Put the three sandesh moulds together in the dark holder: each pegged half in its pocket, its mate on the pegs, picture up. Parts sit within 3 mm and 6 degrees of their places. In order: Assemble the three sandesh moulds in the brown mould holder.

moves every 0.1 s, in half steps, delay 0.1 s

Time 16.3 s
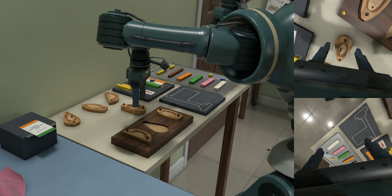C524 R573584568499600500414499450110e646539586 L495632534500600501470501404067e479552465

L500508500
L499520498497502500500
L497530497
L499530498
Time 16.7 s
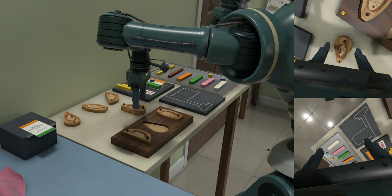C524 R573584568499600500414499450110e646539586 L495635534500600500470500405067e479552466

L500522500
L500514500
L500508500
L500504500
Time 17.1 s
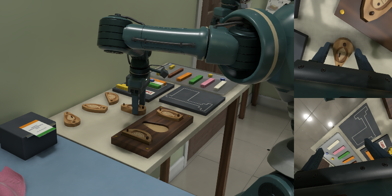C524 R573584568499600500414499450110e646539586 L495639534500600500470500405067e479555467

hold
L500500500500500500473
hold
hold
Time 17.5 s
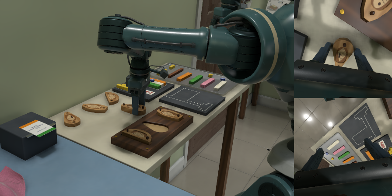C524 R573584568499600500414499450110e646539586 L495639534500600500470500405061e479555467

hold
hold
hold
L500496500
L502476493500504500500
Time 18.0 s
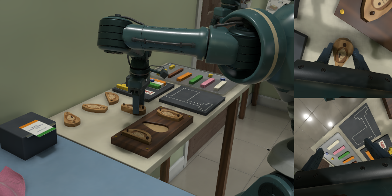C524 R573584568499600500414499450110e646539586 L495639534500600500470500405052e479555467

L508454482500506500500e497478476
L520452453500512500500e496476453
L530460425498518501500e495484427
L537478409498520501500e498496419
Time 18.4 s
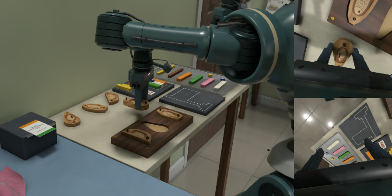C524 R573584568499600500414499450110e646540586 L498631527500600500463500407052e479551461

L540492406500520500500
L542500405499522498500
L540502406497520500500
L533506423500516500500
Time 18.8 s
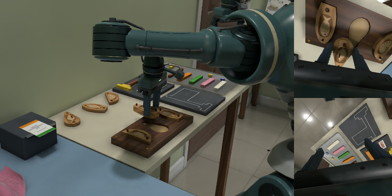C524 R573584568499600500414499450110e646540586 L507629506500600500449500414052e479552442

L523510445500510500500
L512508471
hold
hold
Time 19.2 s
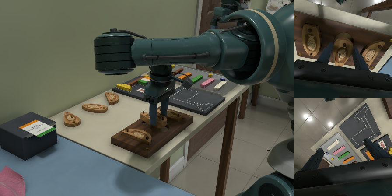C524 R573584568499600500414499450110e646540586 L511630497500600500444500417052e482556430

hold
L506506495500502500500
L513512491
L510516494
L503518497
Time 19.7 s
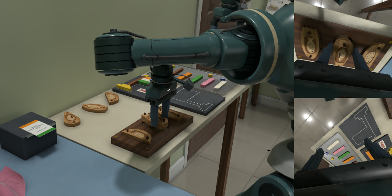C524 R573584568499600500414499450110e646540586 L513632496500600500443500418052e482556431

L500518500
L500514500
L500508500
hold
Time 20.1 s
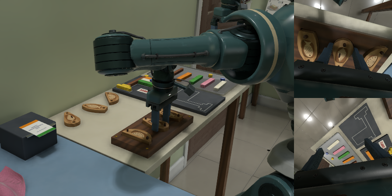C524 R573584568499600500414499450110e646540586 L513635495500600500443500418052e481557432

hold
L500500500
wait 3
L500500500500500500510
L500500500500500500507
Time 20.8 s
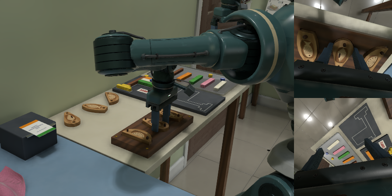C524 R573584568499600500414499450110e646540586 L513635495500600500443500418054e481557432

hold
hold
L495494504500500500506
L481476514500498500500
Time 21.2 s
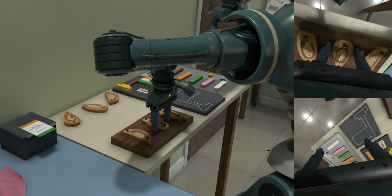C524 R573584568499600500414499450110e646540586 L513635495500600500443500418059e481557432

L458468528500494500500
L435476547500488500496
L417488560500486500500
L411494565500486500500
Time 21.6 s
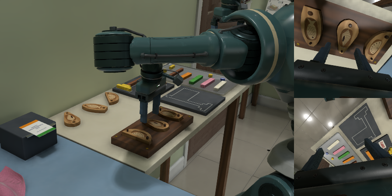C524 R573584568499600500414499450110e646540586 L502630503500600500448500415061e481555433

L409498566500484500500e491484556
L409500566500484500500
L409500566500484500500
L408502565500484500500
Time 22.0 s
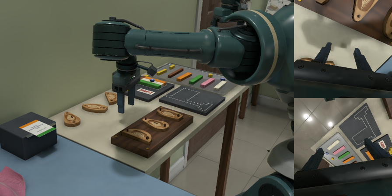C524 R573584568499600500414499450110e646540586 L482630517501600499458500409061e479553444

L408500565501484502500
L409502566501486502500
L420508560501488502500
L438520544501490502500e507510566
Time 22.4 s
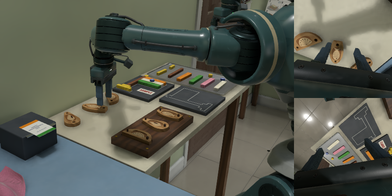C524 R573584568499600500414499450110e646540586 L463630532501600500469500405061e478553460

L460524527500492503500
L481516512
hold
hold
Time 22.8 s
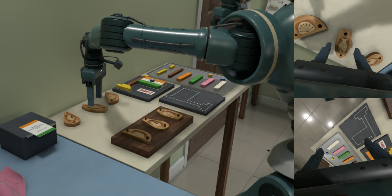C524 R573584568499600500414499450110e646540586 L456634537500600499473499404061e480555470

L500514500502498499500
L500528500502496499500
L500532500
L500526500
